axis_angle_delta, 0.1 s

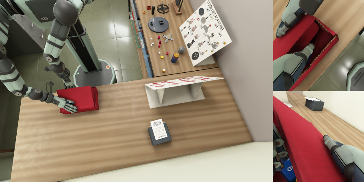R 519 -57 863, -30 45 -84, 86 51 -3, 25, tips 45 88 63, 23 122 80, 4 129 85, -15 123 80. L 395 -20 926, -60 3 -80, -79 5 60, 25, tips 47 -87 63, 22 -119 83, 4 -132 82, -14 -122 82. Base. Camera 894 293 1754, -35 10 -93, 25 97 2

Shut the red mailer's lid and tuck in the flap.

right position: -0.4 0.0 -0.8; rotation: -0.67 -0.66 0.35 1.4; gripper: 2.2; thumb: 0.1 0.0 0.0; index: -0.1 -0.4 0.5; middle: -0.1 -0.3 0.3; ring: 0.0 -0.3 0.3
left position: 0.2 0.0 -0.1; rotation: -0.22 -0.67 -0.71 0.3; gripper: 2.7; thumb: 0.0 0.0 0.0; index: 0.0 -0.2 -0.3; middle: 0.1 -0.2 -0.2; ring: 0.0 0.0 0.0
base: 0.0 0.0 0.0
